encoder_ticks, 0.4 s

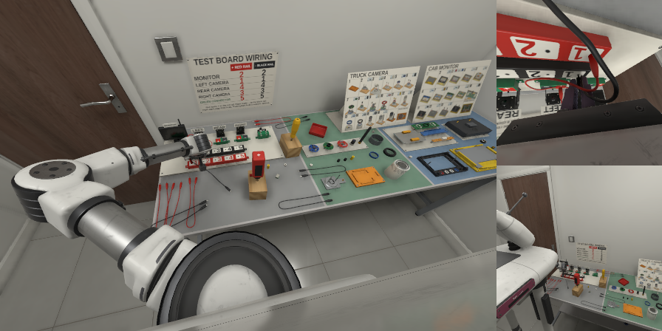R joints -57 98 116 108 -42 -62 -100, 829 141 58, 59 33 -74, -48 88 0, 8. Torso joints 670. Base. Head -11 52. Camera 243 -15 654, 60 -12 -79, -20 -98 0
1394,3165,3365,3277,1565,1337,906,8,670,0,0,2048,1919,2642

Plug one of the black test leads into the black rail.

1398,3153,3372,3267,1573,1341,905,0,669,0,0,2048,1919,2642
